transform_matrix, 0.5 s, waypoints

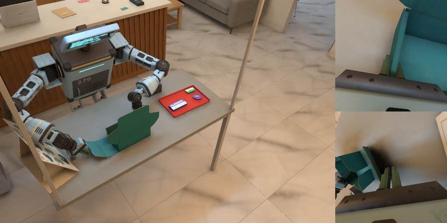R 527 -245 858, 6 56 -82, -8 -82 -57, 6. L 512 157 847, 43 1 -90, 3 -100 0, 9. Base. Camera 1580 -467 2178, -57 44 -70, 58 81 4
right matrix: 0.995 -0.080 0.060 0.527 -0.099 -0.820 0.564 -0.245 0.004 -0.567 -0.824 0.858; gripper: 0.006
left matrix: 0.903 0.030 0.428 0.512 0.027 -1.000 0.011 0.157 0.428 0.001 -0.904 0.847; gripper: 0.009
base: 0.000 0.000 0.000

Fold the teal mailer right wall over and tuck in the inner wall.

right matrix: 0.995 -0.079 0.059 0.526 -0.099 -0.819 0.565 -0.189 0.003 -0.568 -0.823 0.850; gripper: 0.008
left matrix: 0.898 0.031 0.440 0.511 0.030 -1.000 0.011 0.156 0.440 0.003 -0.898 0.841; gripper: 0.008
